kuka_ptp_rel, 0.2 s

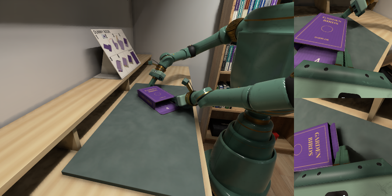R joints 53 50 -58 96 -145 57 9, 598 -247 44, 58 27 -76, 35 -93 -6, 0. L joints 77 27 -108 95 -18 -7 -89, 493 -62 40, 32 -85 -42, -94 -35 -1, 2. Torso joints 313. Base. Camera 737 589 384, -13 -89 -44, -99 15 -1

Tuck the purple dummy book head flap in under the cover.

R: PTP_REL {A1 0.54, A2 -0.06, A3 -0.80, A4 1.82, A5 -3.85, A6 1.99, A7 1.43}
L: PTP_REL {A1 0.03, A2 -0.02, A3 -0.03, A4 0.03, A5 0.03, A6 -0.05, A7 0.02}
L: GRIP(0.0)
